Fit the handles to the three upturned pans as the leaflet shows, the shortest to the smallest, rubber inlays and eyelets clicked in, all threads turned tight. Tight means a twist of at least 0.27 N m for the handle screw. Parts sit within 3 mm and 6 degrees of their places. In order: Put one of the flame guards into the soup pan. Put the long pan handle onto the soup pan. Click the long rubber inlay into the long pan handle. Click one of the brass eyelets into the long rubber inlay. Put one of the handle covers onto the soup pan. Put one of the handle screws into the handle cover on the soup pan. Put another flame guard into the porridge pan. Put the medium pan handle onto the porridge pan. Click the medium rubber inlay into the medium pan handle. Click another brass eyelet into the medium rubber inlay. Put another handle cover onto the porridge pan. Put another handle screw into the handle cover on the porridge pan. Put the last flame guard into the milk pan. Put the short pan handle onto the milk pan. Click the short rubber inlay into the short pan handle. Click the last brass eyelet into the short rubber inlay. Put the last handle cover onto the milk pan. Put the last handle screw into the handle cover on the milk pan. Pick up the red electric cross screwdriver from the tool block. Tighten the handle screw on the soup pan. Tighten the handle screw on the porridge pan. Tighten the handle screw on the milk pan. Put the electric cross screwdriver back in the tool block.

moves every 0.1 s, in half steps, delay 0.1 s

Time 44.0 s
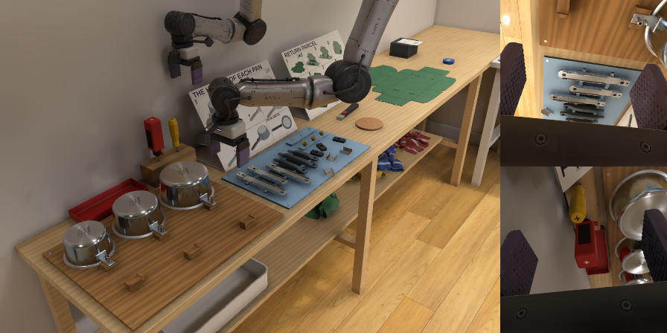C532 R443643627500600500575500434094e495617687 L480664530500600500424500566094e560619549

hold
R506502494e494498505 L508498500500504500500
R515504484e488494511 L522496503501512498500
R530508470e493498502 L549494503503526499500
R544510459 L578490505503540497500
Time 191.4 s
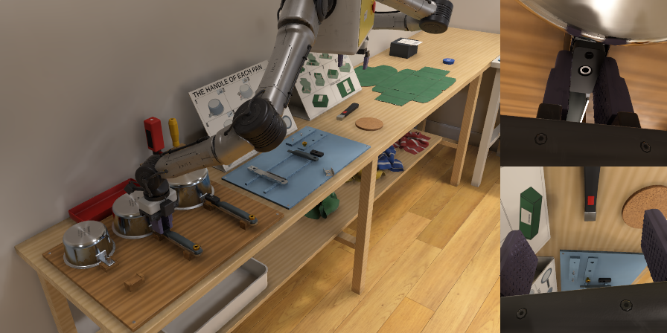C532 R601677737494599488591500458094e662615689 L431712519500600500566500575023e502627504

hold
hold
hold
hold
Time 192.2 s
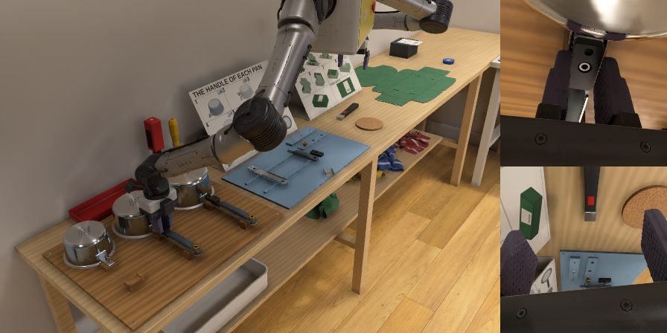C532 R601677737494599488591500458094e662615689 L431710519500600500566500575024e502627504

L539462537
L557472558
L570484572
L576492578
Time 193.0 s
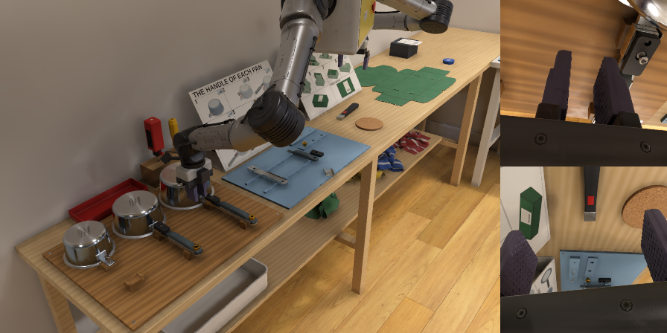C532 R601677737494599488591500458094e662615689 L456702544499600500566501575024e512620496

L573500583e528538517
L571500583e527542521
L569500582
L571500583
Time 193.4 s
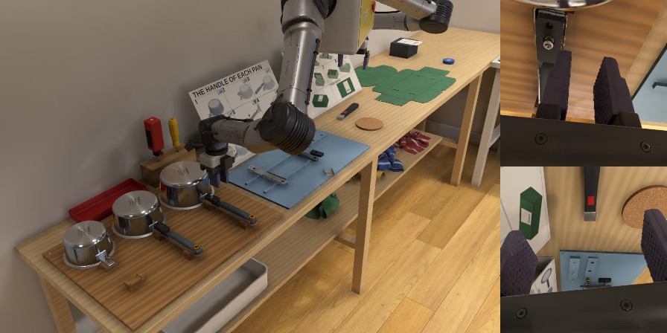C532 R601677737494599488591500458094e662615689 L471702562499600500566501575024e518628500

L570500585
L568500586
L565500587
L565500587
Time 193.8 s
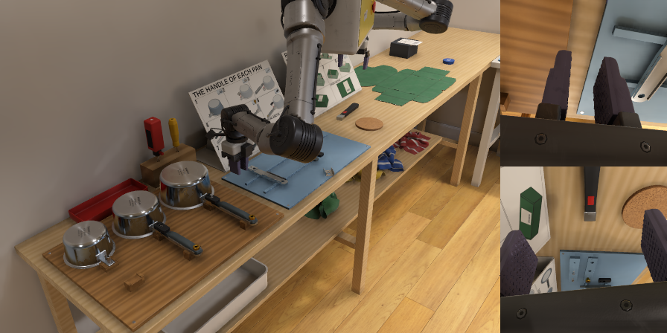C532 R601677737494599488591500458094e662615689 L486702580499600500566500575024e524639508

L565500587
L563502589
L562502590
L559500592
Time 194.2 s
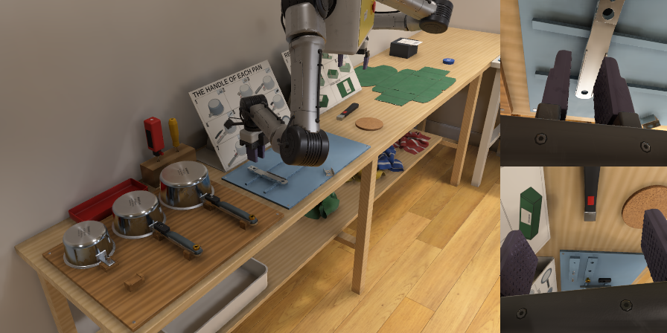C532 R601677737494599488591500458094e662615689 L499702598500600500566500575024e530652521

L560500590
L559500592
L557500593
L557500593
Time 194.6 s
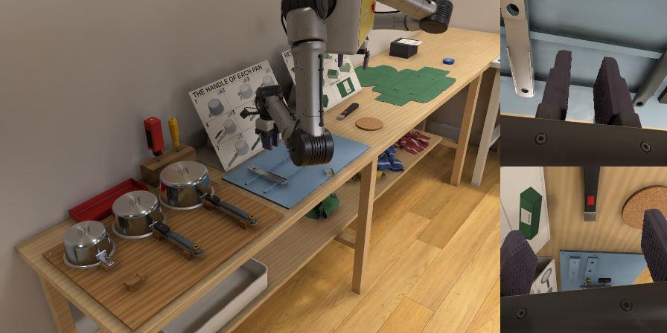C532 R601677737494599488591500458094e662615689 L514702620500600500566500575024e538663543

L555500593
L554500594
L552500596
L552500596
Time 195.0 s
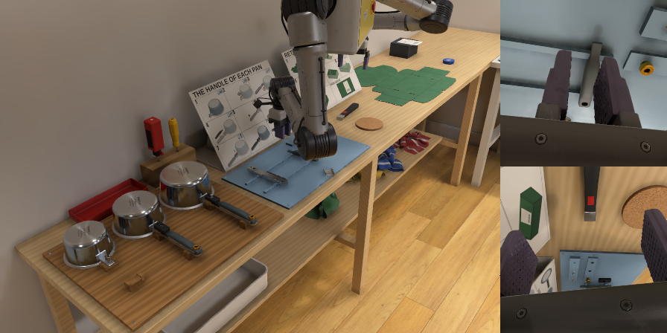C532 R601677737494599488591500458094e662615689 L525702640500600500566501575024e544668562

L552502596
L552506596
L549510591e516498583
L539520575
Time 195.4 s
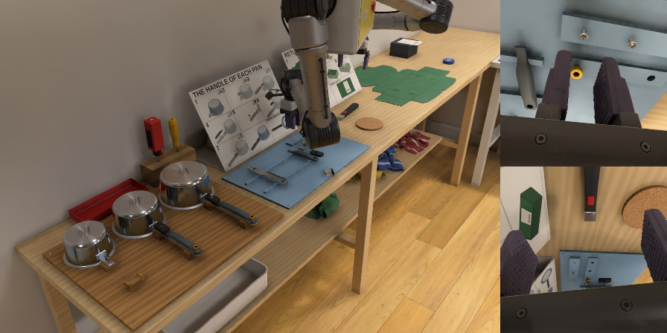C532 R601677737494599488591500458094e662615689 L534703658500600500566501575024e548669576

L527528554
L516530528
L506526508
L501516498
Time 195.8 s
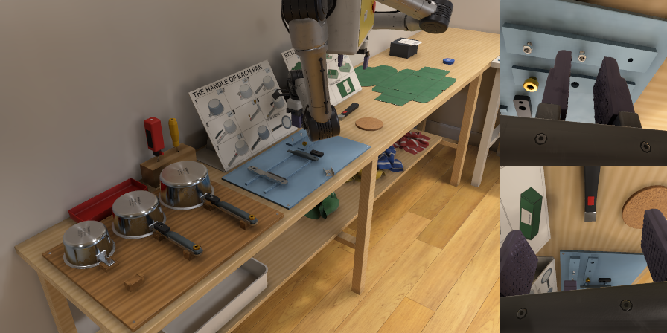C532 R601677737494599488591500458094e662615689 L540709668500600500566501575024e550668587

hold
hold
hold
L500510500
L500522500
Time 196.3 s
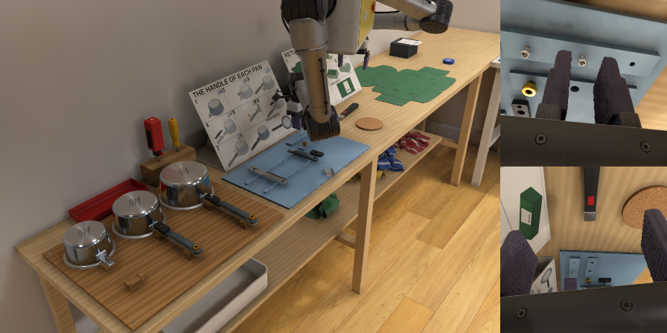C532 R601677737494599488591500458094e662615689 L540710668500600500566500575024e550668587

L500528500
L500528500
L500520500
L500512500
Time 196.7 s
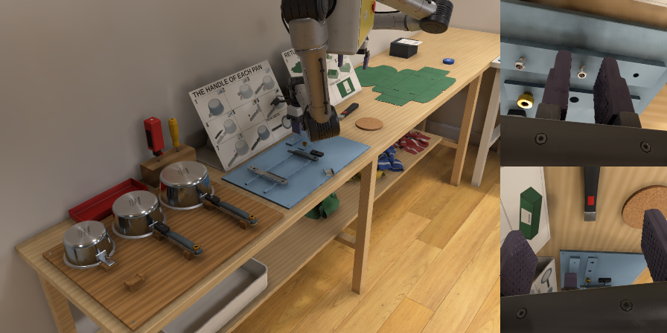C532 R601677737494599488591500458094e662615689 L540715668500600500566500575024e549668587

L500506500
hold
hold
L500500500500500500477
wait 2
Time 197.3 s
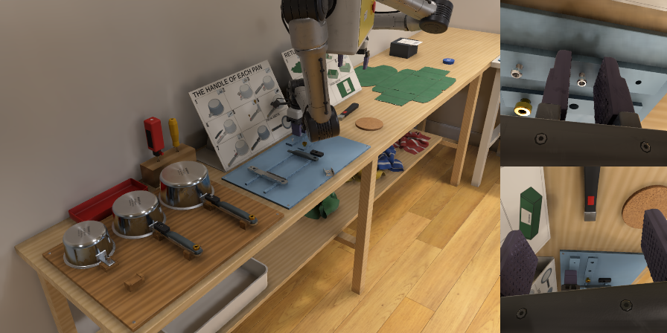C532 R601677737494599488591500458094e662615689 L540717668500600500566500575024e549668587

hold
hold
hold
hold
